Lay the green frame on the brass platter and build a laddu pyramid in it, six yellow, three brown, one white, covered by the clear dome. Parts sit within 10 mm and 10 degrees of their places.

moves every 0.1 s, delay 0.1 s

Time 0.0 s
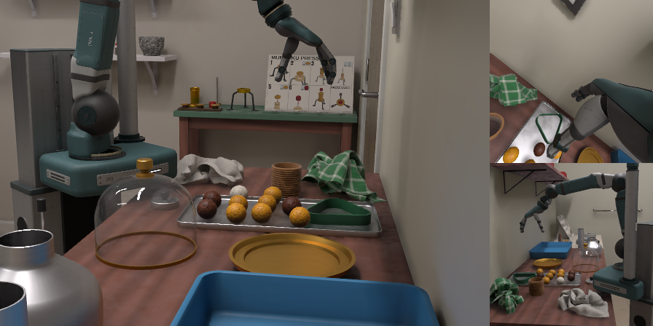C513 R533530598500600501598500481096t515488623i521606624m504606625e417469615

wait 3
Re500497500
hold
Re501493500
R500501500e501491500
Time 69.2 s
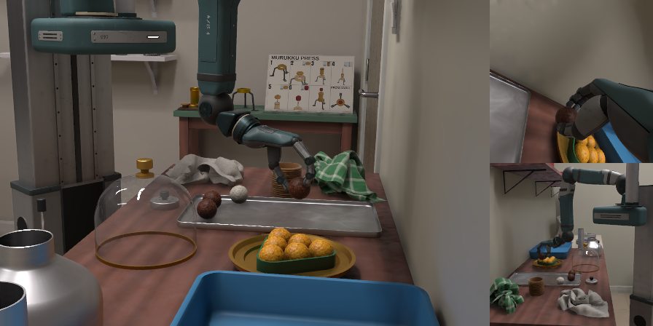C513 R526578543537590476575456450035t515522624i522572625m504573625e478455570

R499492440499509500500
R499494441499508500500
R499498444500508500500
R499502448500507500500
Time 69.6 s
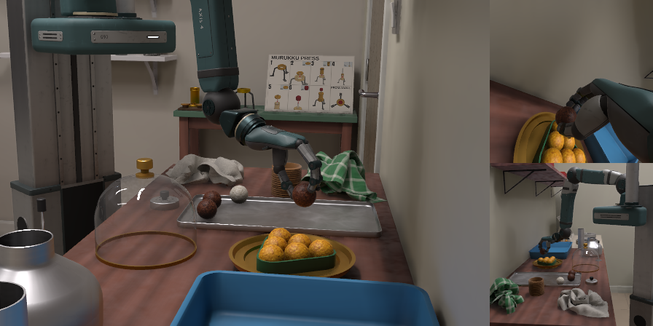C513 R527574516533590471567456440035t515522624i522572625m504573625e471454562

R499508461500505500500
R499513478
R499512492
R499506498499500500500
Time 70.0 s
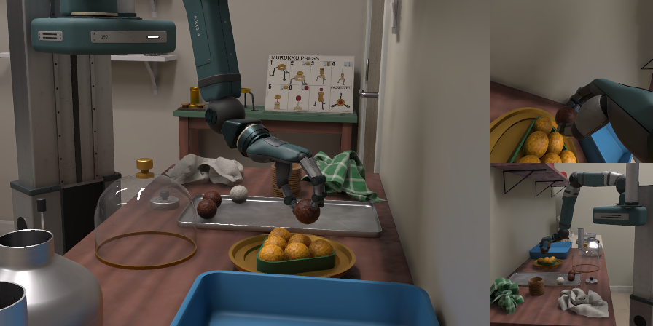C513 R527578502531590469563457436035t515522624i522572625m504573625e468459556

hold
R499500500
hold
hold
R500506501
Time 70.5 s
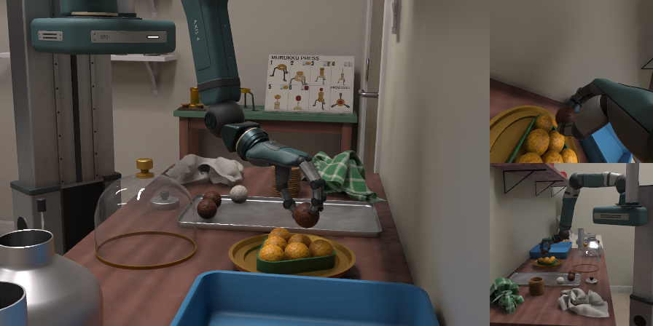C513 R526579502531590469563456436035t515522624i522572625m504573625e468461556

R500512501
R500515500
R501514500
R500510500
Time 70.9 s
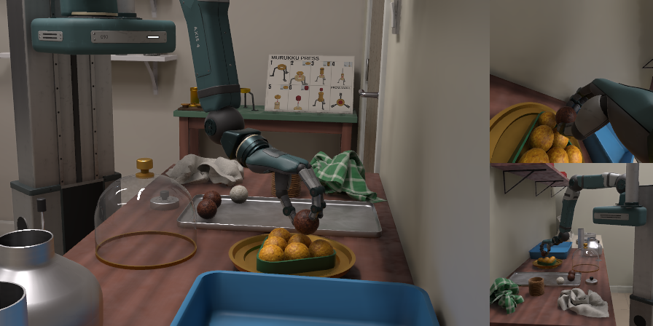C513 R526582502531590469563456436035t515522624i522572625m504573625e468465556

R500506501
R500503500
hold
hold
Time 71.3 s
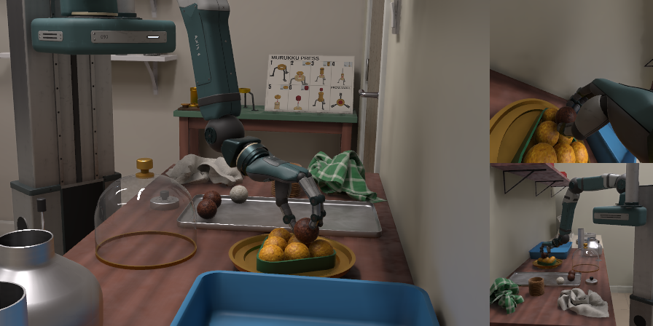C513 R527586502531590469563456436035t515522624i522572625m504573625e468468556

hold
Rt500504500i500498500m500498500
R500500500t499500500i500499500m500499500
Rt500498500i500502500m500502500
R500497500t500496500i500504500m500505500
R499489501t500494500i500507500m500507500
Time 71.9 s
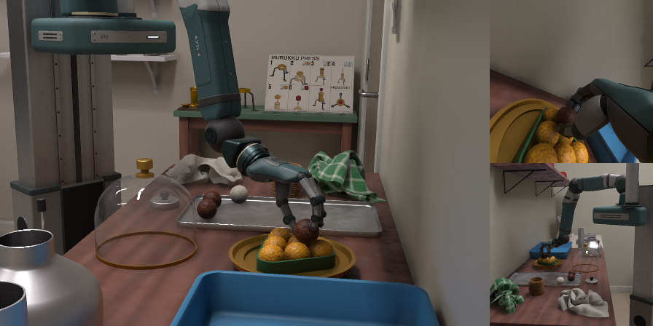C513 R527586502531590469563456436037t515520624i522572625m504573625e468468556

R498481503m500505500
R492477512m500502500
R484478523500499500500
R476483535
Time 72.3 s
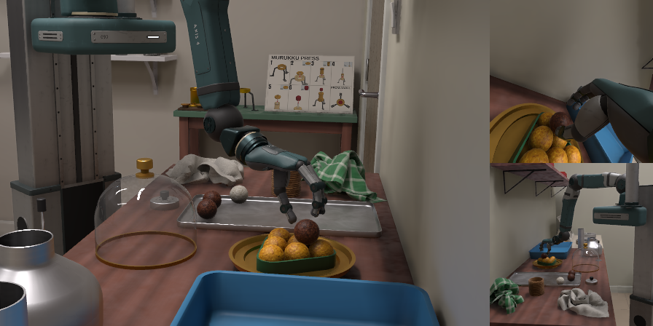C513 R526581503531590469563456436049t515515624i522578625m504580625e468461556

R471490542500498500500
R469495546501498501500
R469499547501497501500
R469501547
